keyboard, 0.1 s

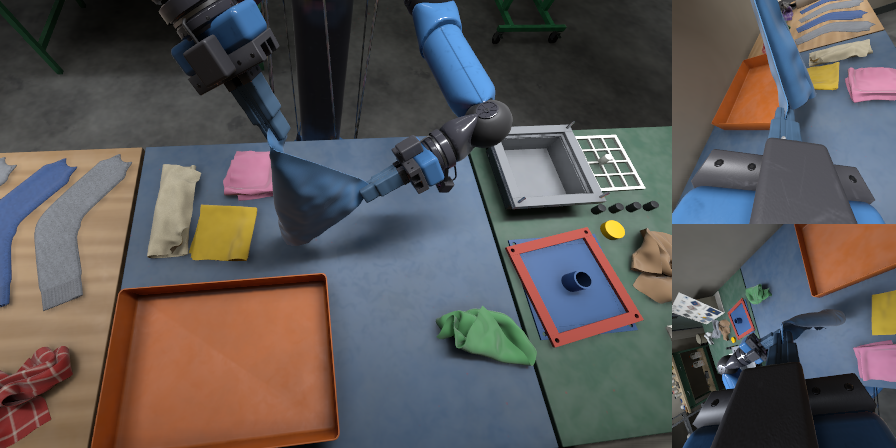R -59 308 258, 48 78 -40, -85 53 1, 2. L 84 474 263, -83 42 -36, -12 50 86, 2. Base. Camera 704, 5 92 39, 100 -6 0

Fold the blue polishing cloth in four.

R> a1 f2 k2 q2 j1 x2 L> d4 r4 i1 l2 x1
